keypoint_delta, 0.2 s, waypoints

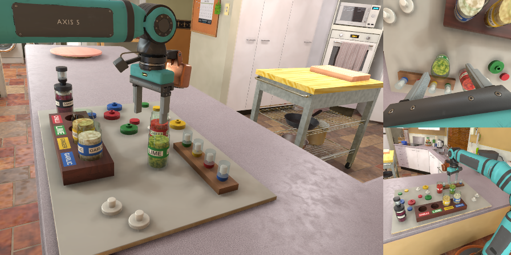R -84 269 691, 0 100 0, -79 0 62, 84. Camera 432, 4 40 92, 100 -9 0

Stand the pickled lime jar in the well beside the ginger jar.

R526516497506500504498502492
